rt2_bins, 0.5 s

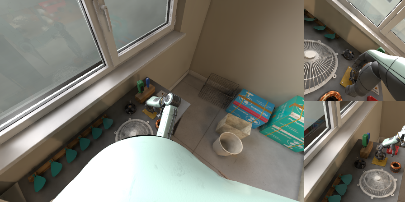R 537 -76 150, 0 -1 -100, 74 67 -1, 65, tips 20 14 149, 31 98 150, 8 99 150, -13 49 79. Base. Head -8 56. Camera 100 -8 935, 56 -7 -83, -13 -99 0

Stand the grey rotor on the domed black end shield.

0 193 125 162 128 128 128 120 128 131 128 128 128 128 128 128 128 128 128 129 128 128 128 128 128
